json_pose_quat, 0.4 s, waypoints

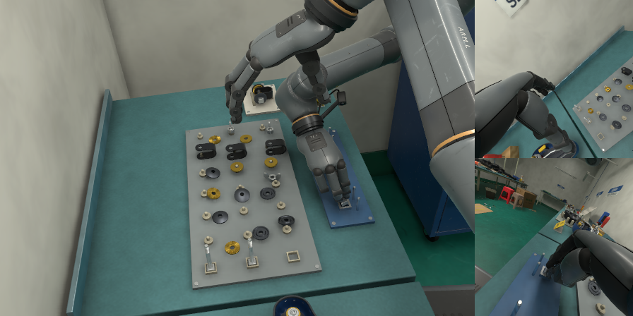R 375 -46 34, -27 26 -93, -11 95 30, 0, tips 16 38 123, 24 52 125, 6 52 124, -13 41 59. L 497 92 369, 0 0 -100, -100 0 0, 96, tips 17 13 122, 29 -106 123, 6 -107 125, -18 -107 121. Camera 516 642 753, 7 -75 -66, -100 -1 -8
{"right": {"position": [0.375, -0.046, 0.034], "rotation": [0.128, 0.073, -0.978, -0.145], "gripper": 0.000, "thumb": [0.016, 0.038, 0.123], "index": [0.024, 0.052, 0.125], "middle": [0.006, 0.052, 0.124], "ring": [-0.013, 0.041, 0.059]}, "left": {"position": [0.497, 0.092, 0.369], "rotation": [0.000, 0.707, -0.707, 0.000], "gripper": 0.096, "thumb": [0.017, 0.013, 0.122], "index": [0.029, -0.106, 0.123], "middle": [0.006, -0.107, 0.125], "ring": [-0.018, -0.107, 0.121]}}

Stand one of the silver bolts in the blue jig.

{"right": {"position": [0.374, -0.045, 0.034], "rotation": [0.079, 0.073, -0.989, -0.102], "thumb": [0.017, 0.044, 0.121], "index": [0.024, 0.048, 0.123], "middle": [0.006, 0.050, 0.123]}}
